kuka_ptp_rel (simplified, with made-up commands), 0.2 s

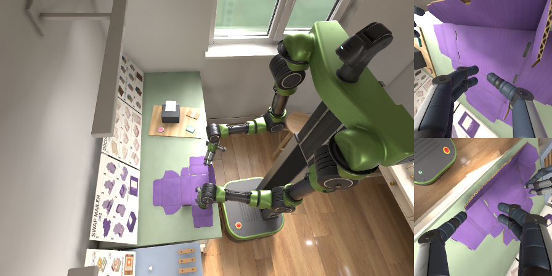R joints 1 -16 104 -1 -97 -57, 376 -157 76, 24 52 -82, 51 65 56, 55, tips 0 -38 145, 12 34 147, -12 34 147. L joints -18 1 86 -7 -80 -72, 472 27 62, 10 -58 -81, 10 81 -57, 14, tips 0 15 145, 12 -16 146, -12 -16 146. Torso joints 776. Base. Camera 591 453 1387, -15 -51 -85, -98 18 6

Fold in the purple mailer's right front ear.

R: PTP_REL {A1 1.01, A2 -4.56, A3 -0.52, A4 4.01, A5 10.99, A6 3.24}
R: GRIP(52.9)
L: PTP_REL {A1 -0.16, A2 0.62, A3 -4.23, A4 -0.15, A5 3.85, A6 0.13}
L: GRIP(5.0)
L: SET_thumb({thumb_x 0.0, thumb_y 1.0, thumb_z 0.6})
L: SET_index({index_x 0.0, index_y 0.7, index_z 0.2})
L: SET_middle({middle_x 0.0, middle_y 0.7, middle_z 0.2})
